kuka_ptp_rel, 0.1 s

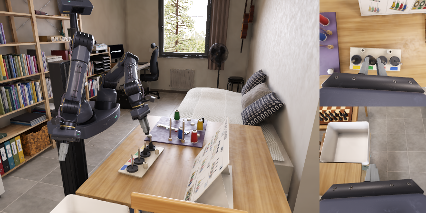R joints -12 27 -76 131 5 -5 26, 227 -543 955, 6 -53 -85, -99 -10 0, 0. L joints -41 71 18 58 -50 62 64, 504 -237 991, 33 -4 -94, -14 -99 -1, 21. Torso joints 575. Base. Camera 865 -1249 1465, -26 91 -31, 96 28 0

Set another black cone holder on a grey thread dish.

R: PTP_REL {A1 -0.07, A2 0.02, A3 -0.05, A4 0.03, A5 0.02, A6 -0.01, A7 0.01}
R: GRIP(0.3)
L: PTP_REL {A1 -1.37, A2 2.56, A3 -0.10, A4 -2.52, A5 0.10, A6 -0.10, A7 0.29}
L: GRIP(9.5)
